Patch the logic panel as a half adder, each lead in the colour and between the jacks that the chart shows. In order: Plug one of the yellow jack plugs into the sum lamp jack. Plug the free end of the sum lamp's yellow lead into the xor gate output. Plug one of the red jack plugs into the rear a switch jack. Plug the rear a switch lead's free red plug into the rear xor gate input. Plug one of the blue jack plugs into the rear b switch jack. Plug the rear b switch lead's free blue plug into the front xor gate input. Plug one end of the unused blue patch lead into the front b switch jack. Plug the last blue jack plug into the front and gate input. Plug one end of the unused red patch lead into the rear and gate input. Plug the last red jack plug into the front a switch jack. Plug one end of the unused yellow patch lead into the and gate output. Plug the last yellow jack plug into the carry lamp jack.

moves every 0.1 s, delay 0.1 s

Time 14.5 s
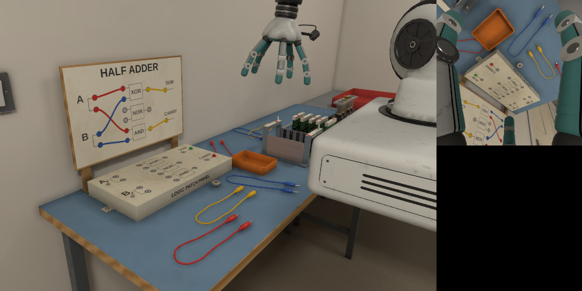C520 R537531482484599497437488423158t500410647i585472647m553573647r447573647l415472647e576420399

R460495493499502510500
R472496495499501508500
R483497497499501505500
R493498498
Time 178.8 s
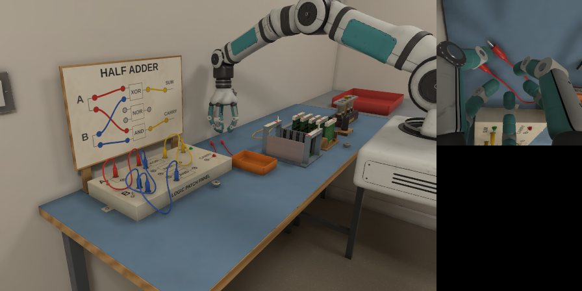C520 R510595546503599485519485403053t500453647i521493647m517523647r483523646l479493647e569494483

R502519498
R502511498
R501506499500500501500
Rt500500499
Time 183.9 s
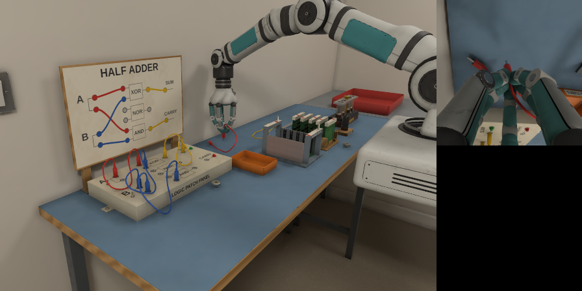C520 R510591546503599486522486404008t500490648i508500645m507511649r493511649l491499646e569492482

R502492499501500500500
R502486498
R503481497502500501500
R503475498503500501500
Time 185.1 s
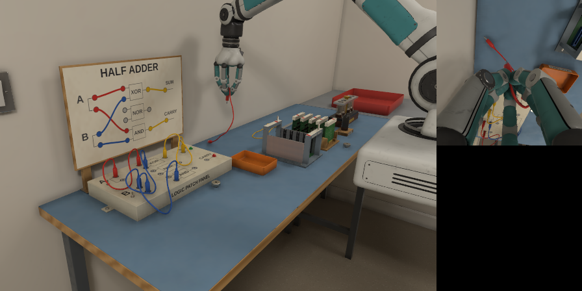C520 R513548543495600504518505402008t500490648i508500645m507511649r493511649l491499646e582462466

R506433493507504505500
R506435491507504505500
R506440488506504506500
R506446483504504506500
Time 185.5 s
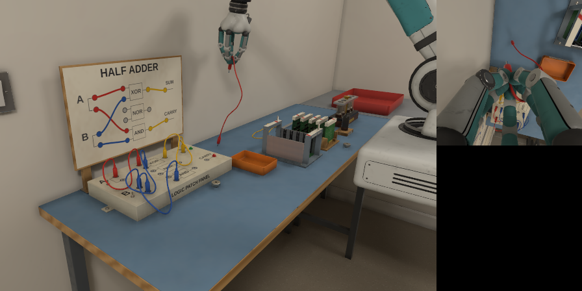C520 R515521540487598514511516402008t500490648i508500645m507511649r493511649l491499646e591451455

R506451479503505505500
R505458474502505504500
R506463470501505504500
R506469465500505503500
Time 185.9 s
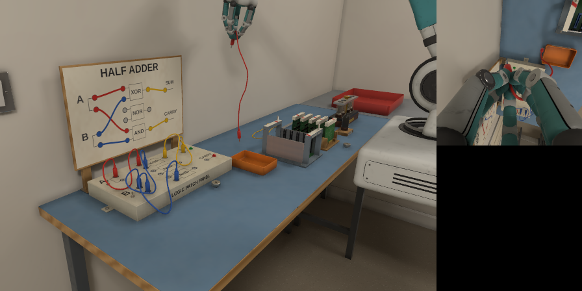C520 R517502530481596519503520402008t500490648i508500645m507511649r493511649l491499646e599443444

R506475461500505502500
R506482456499505502500
R506487451497505502500
R506493446496505500500
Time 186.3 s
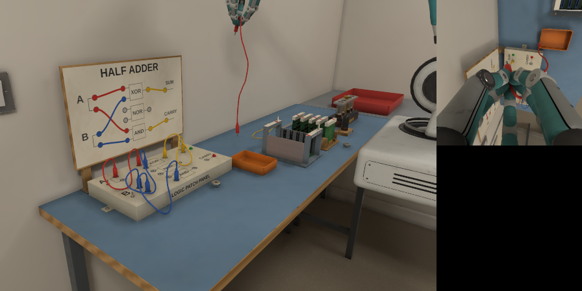C520 R519494511480596519495519402008t500490648i508500645m507511649r493511649l491499646e608439432

R506498443495505499500
R505502441495505499500
R506503439495505500500
R506503438495505500500
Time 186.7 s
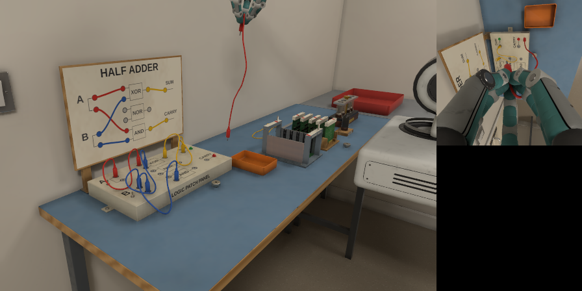C520 R521495486482597515487513402008t500490648i508500645m507511649r493511649l491499646e619437422

R506503438494505499500
R506505441494505498500
R505506444494504498500
R504508448495504499500
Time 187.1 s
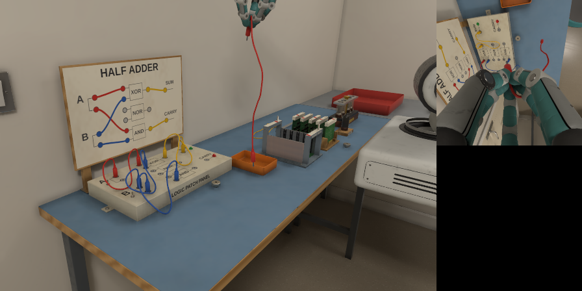C520 R523497460485598510480507402008t500490648i508500645m507511649r493511649l491499646e628437417

R504510453495504499500
R504512458495504498500
R503514463496504498500
R501517469497503498500
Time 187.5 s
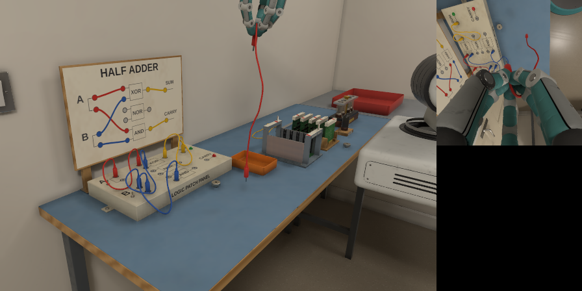C520 R525502441488599505474502403008t500490648i508500645m507511649r493511649l491499646e632437418

R501518474497503498500
R501521479497502498500
R500523484497502498500
R500526489498502497500
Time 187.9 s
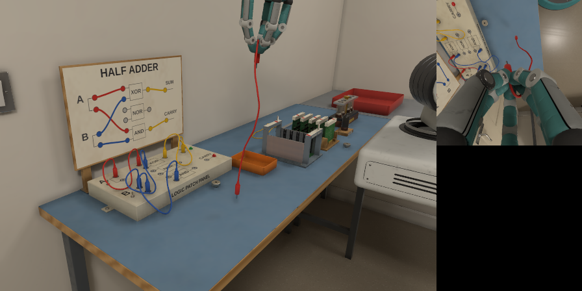C520 R525511431491600502471500404008t500490648i508500645m507511649r493511649l491499646e631437419

R499528494498502497500
R496529499498502498500
R493530504498501498500
R489530507498501498500
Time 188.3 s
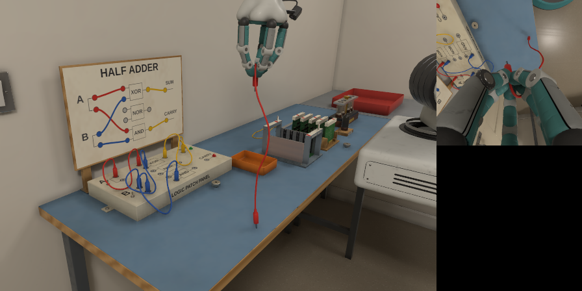C520 R523524430495600500468499405008t500490648i508500645m507511649r493511649l491499646e624437419

R486530509498501499500
R482529510497501500500
R478528512497500500500
R473527514496500501500
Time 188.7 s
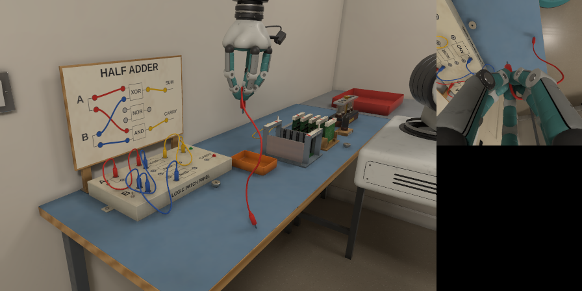C520 R515537434497600496467495406008t500491648i508500645m507511649r493511649l491499646e611438421

R470527516496501502500
R467526518495501502500
R465526519495500502500
R463527519495500503500
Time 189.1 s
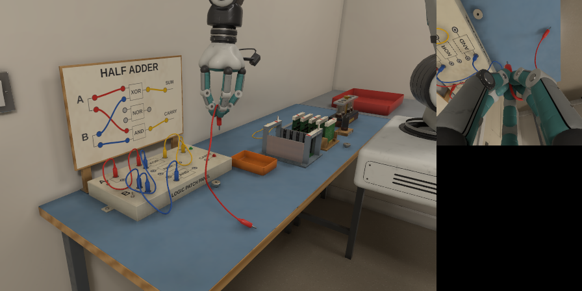C520 R500549441495599489467488406008t500491648i508500645m507511649r493511649l491499646e593442427

R463527519494500503500
R465527518494500503500
R467527517495500504500
R471525515496500504500
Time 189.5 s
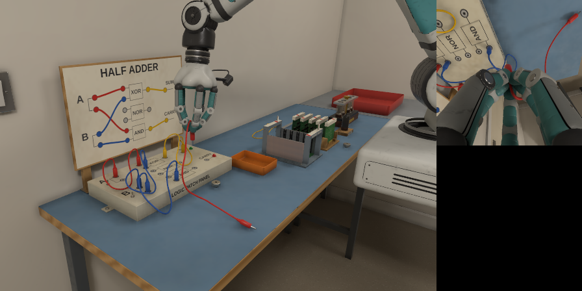C520 R484561448492598481467479408008t500491648i508500645m507511649r493511649l491499646e576451434

R475523513497500503500
R479521511497500502500
R483518509497501502500
R491510505i488501492
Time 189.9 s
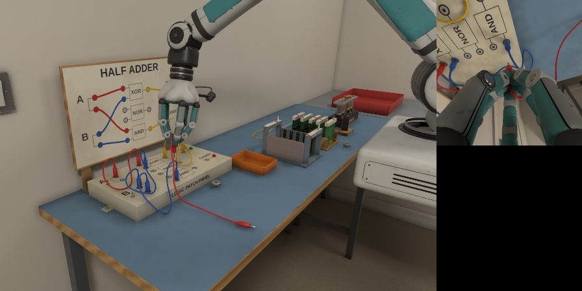C520 R474571453489596476468474409006t500493647i508499645m507511649r493511649l492499646e566460439

R499503502500500501500
R502499500l510501493
hold
Ri488501492
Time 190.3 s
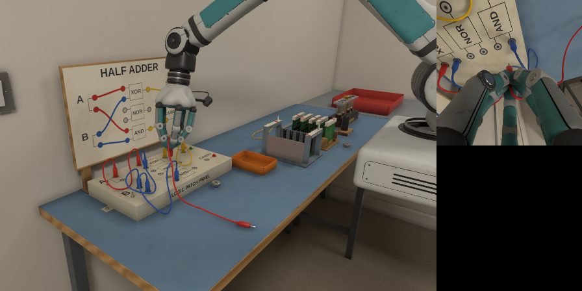C520 R473572453489596476468473409006t500493647i508499645m507511649r493511649l491499645e565461439

hold
R498504502
R495510503499500501500
R495513503
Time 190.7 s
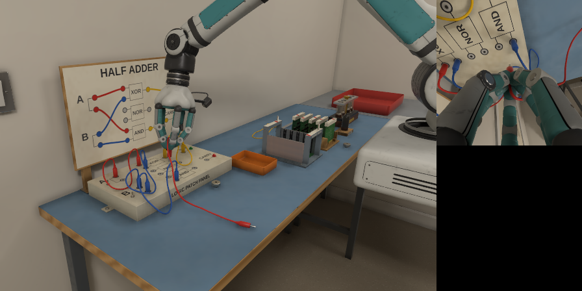C520 R472574454488596475468473409006t500493647i508499645m507511649r493511649l491499645e563463440

R498512502
R500509501
R501505500
R501502500
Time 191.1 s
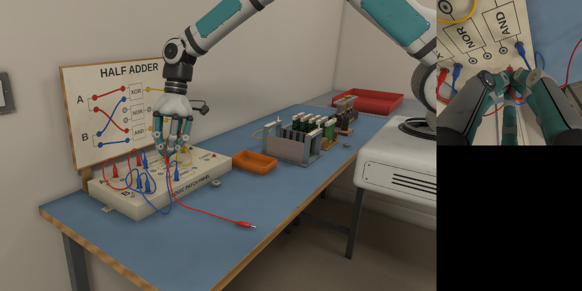C520 R471578454488596475468472409006t500493647i508499645m507511649r493511649l491499645e561465441

hold
hold
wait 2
R502499501
hold
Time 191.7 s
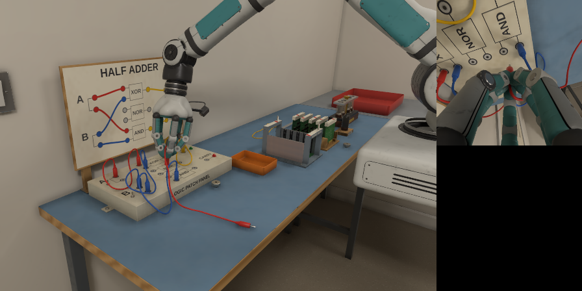C520 R471579454488596475468472409006t500493647i508499645m507511649r493511649l491499645e561465441

hold
hold
R504503502509500495500
R505508503517500491500
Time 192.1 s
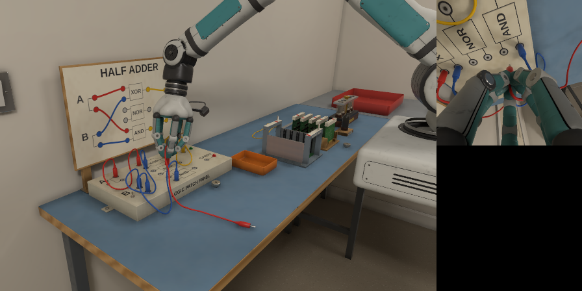C520 R472579455490597479467477408006t500493647i508499645m507511649r493511649l491499645e561465440

R502509500514500493500
R500507499507500497500
R500503500
hold
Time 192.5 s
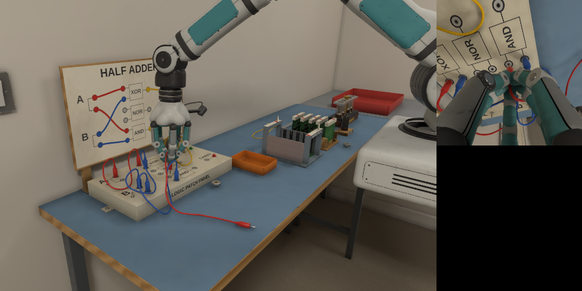C520 R472583455497600493467492406006t500493647i508499645m507511649r493511649l491499645e558467437

hold
hold
R501500500
R500502499
R499503499
